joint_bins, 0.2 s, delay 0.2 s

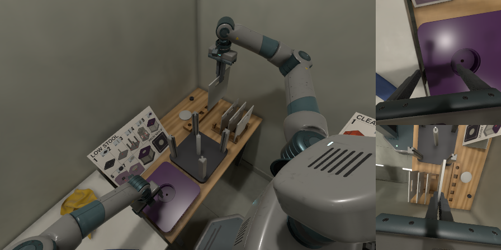R joints 93 74 -71 97 -87 112 118, 521 -548 415, 0 0 -100, 100 -8 0, 5. L joints 95 23 -126 113 -101 57 -92, 501 100 95, 0 0 -100, -8 -100 0, 109. Torso joints 756. Base. Camera 186 161 1018, 39 -48 -79, -81 -58 -5

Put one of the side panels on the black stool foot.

141 112 110 132 135 119 149 0 129 128 128 128 128 128 128 217 127 128 128 128
